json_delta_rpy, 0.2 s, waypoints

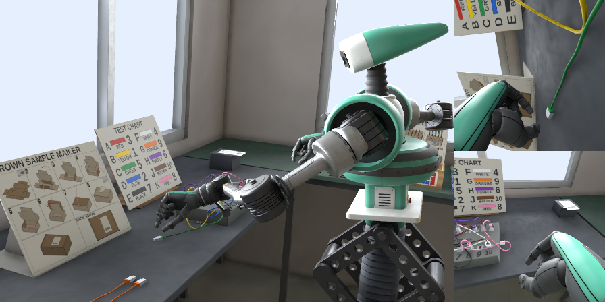R 341 -439 161, 32 45 -83, 86 -51 5, 9, tips 15 30 124, 15 64 125, 6 43 75, -10 41 66, -21 39 60. L 602 180 45, 34 72 -60, -92 38 -6, 9, tips 15 -30 124, 15 -64 125, 6 -44 74, -10 -40 66, -21 -39 59. Base. Camera -111 1648 635, 33 -92 -21, -94 -35 6

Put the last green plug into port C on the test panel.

{"right": {"position": {"x": -0.1, "y": 0.0, "z": 0.0}, "thumb": {"thumb_x": 0.2, "thumb_y": 0.0, "thumb_z": 0.1}, "index": {"index_x": -0.7, "index_y": 1.1, "index_z": 0.0}, "middle": {"middle_x": -0.1, "middle_y": -0.3, "middle_z": -0.2}, "little": {"little_x": 0.3, "little_y": -0.2, "little_z": 0.3}}, "left": {"position": {"x": 2.3, "y": -2.4, "z": -7.5}, "rotation": {"roll": -0.7, "pitch": 0.2, "yaw": 0.0}, "thumb": {"thumb_x": 0.1, "thumb_y": 0.0, "thumb_z": 0.0}, "index": {"index_x": -0.4, "index_y": -0.3, "index_z": 0.2}, "middle": {"middle_x": -0.2, "middle_y": 0.0, "middle_z": -0.2}, "ring": {"ring_x": -0.8, "ring_y": 0.0, "ring_z": 0.3}, "little": {"little_x": 0.3, "little_y": 0.0, "little_z": -0.4}}}
